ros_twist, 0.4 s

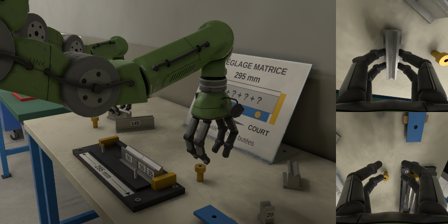R 445 -166 115, 0 0 -100, -100 0 0, 41, tips 18 -29 146, 18 29 146, -18 29 146, -18 -29 147. L 533 497 40, 0 0 -100, -98 -21 0, 20, tips 18 18 146, 18 -18 146, -18 -18 146, -18 18 146. Base. Camera -49 -719 441, 53 79 -29, 83 -56 -1

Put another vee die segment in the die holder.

right_twist: {linear: {x: 0.000, y: 0.000, z: 0.000}, angular: {x: -0.01, y: 0.01, z: 0.00}}
right_gripper: {position: 0.042}
right_thumb: {thumb_x: 0.000, thumb_y: 0.000, thumb_z: 0.000}
right_index: {index_x: 0.000, index_y: 0.000, index_z: 0.000}
right_middle: {middle_x: 0.000, middle_y: 0.000, middle_z: 0.000}
right_ring: {ring_x: 0.000, ring_y: 0.000, ring_z: 0.000}
left_twist: {linear: {x: -0.002, y: -0.014, z: 0.147}, angular: {x: 0.00, y: 0.00, z: 0.00}}
left_gripper: {position: 0.005}
left_thumb: {thumb_x: 0.000, thumb_y: -0.003, thumb_z: -0.001}
left_index: {index_x: 0.000, index_y: 0.008, index_z: -0.007}
left_middle: {middle_x: 0.000, middle_y: 0.009, middle_z: -0.004}
left_ring: {ring_x: 0.000, ring_y: -0.007, ring_z: -0.006}
cmd_vel: {linear: {x: 0.000, y: 0.000}, angular: {z: 0.000}}
